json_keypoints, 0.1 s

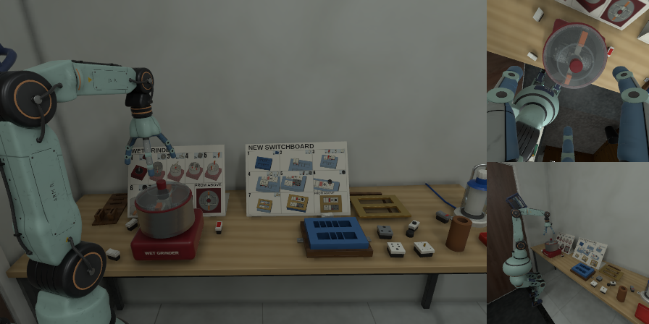R 320 -39 346, -3 0 -100, -3 -100 0, 142, tips 0 -83 147, 71 41 147, -71 41 146. Base. Camera -480 -523 724, 89 21 -41, 20 -98 -5
{"arm": {"points": [323.4, -38.8, 466.1, 323.1, 42.3, 346.2, 317.6, -119.8, 346.2], "thumb": [0.0, -82.8, 146.5], "index": [71.1, 41.2, 146.7], "middle": [-71.1, 41.2, 146.4]}, "base": [0.0, 0.0, 0.000]}

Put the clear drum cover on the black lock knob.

{"arm": {"points": [322.1, -38.7, 465.5, 321.2, 42.4, 345.5, 315.7, -119.6, 345.5], "thumb": [0.0, -81.3, 146.7], "index": [71.3, 41.2, 146.7], "middle": [-70.6, 40.5, 146.6]}}
